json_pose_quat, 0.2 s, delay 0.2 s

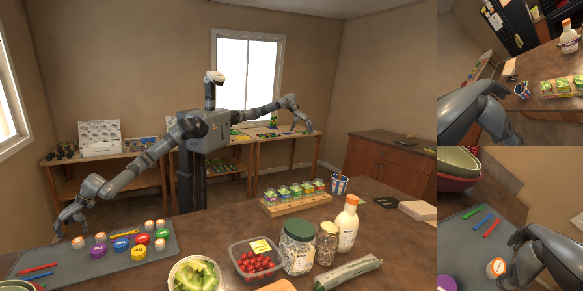R -35 -804 81, 1 0 -100, -55 -83 -1, 62, tips 16 7 124, 27 86 125, 6 86 124, -13 40 67. L 513 382 359, 1 -1 -100, -100 0 -1, 96, tips 17 13 122, 29 -106 123, 6 -107 125, -18 -107 121. Base. Camera 856 -1038 701, -55 77 -32, 81 58 1
{"right": {"position": [-0.035, -0.804, 0.081], "rotation": [0.004, -0.958, 0.288, -0.006], "gripper": 0.062, "thumb": [0.016, 0.007, 0.124], "index": [0.027, 0.086, 0.125], "middle": [0.006, 0.086, 0.124], "ring": [-0.013, 0.040, 0.067]}, "left": {"position": [0.513, 0.382, 0.359], "rotation": [0.001, 0.706, -0.708, 0.005], "gripper": 0.096, "thumb": [0.017, 0.013, 0.122], "index": [0.029, -0.106, 0.123], "middle": [0.006, -0.107, 0.125], "ring": [-0.018, -0.107, 0.121]}, "base": [0.000, 0.000, 0.000]}

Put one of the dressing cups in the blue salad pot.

{"right": {"position": [-0.033, -0.805, 0.079], "rotation": [0.003, -0.958, 0.288, -0.006], "thumb": [0.016, 0.008, 0.124], "index": [0.027, 0.087, 0.125], "ring": [-0.013, 0.040, 0.066]}}
